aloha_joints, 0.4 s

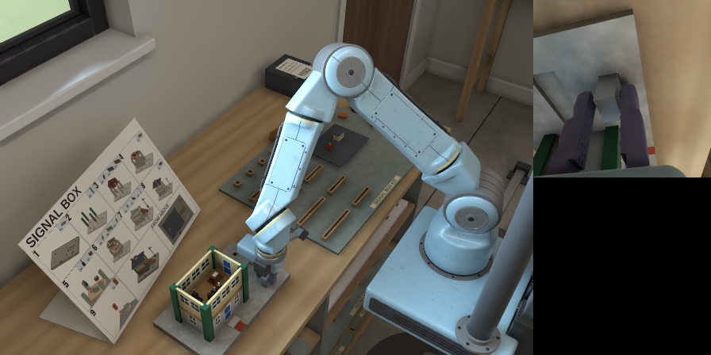R joints -16 44 40 119 -63 42 -8, 369 312 42, 1 -1 -100, -100 0 -1, 24. Torso joints 543. Base. Camera -74 943 1062, 43 -60 -68, -82 -58 0
[-0.272, 0.773, 0.704, 2.085, -1.097, 0.728, -0.136, 0.33, 0.543, 0.000, 0.000, 0.000]

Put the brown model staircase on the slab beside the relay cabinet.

[-0.210, 0.718, 0.766, 2.073, -1.023, 0.807, -0.240, 0.33, 0.543, 0.000, 0.000, 0.000]
